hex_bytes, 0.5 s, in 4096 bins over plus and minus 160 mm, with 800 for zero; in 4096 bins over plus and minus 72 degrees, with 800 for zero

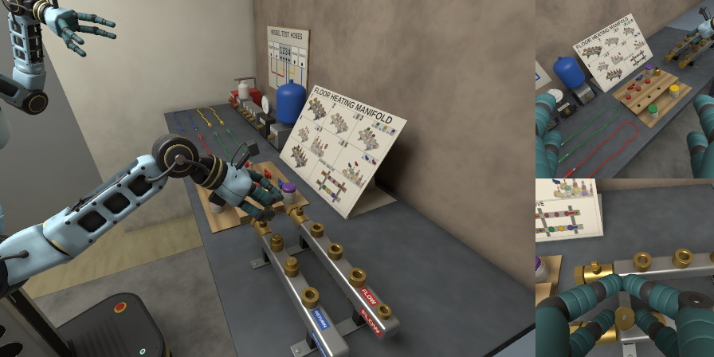R -3 349 456, 72 65 24, 31 1 -95, 0, tips 19 -9 129, 19 6 128, -19 16 130, -19 -16 131. L -502 65 889, 89 43 -16, -28 24 -93, 112, tips 19 66 131, 19 -66 131, -19 -66 131, -19 66 131. Base. Camera 514, -2 54 84, 100 4 0

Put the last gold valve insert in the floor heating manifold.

921DBD7FF73E8048A4FFF800800800800800800800800800800800800800800800800800800000800800800800800800800800800800800800800800800
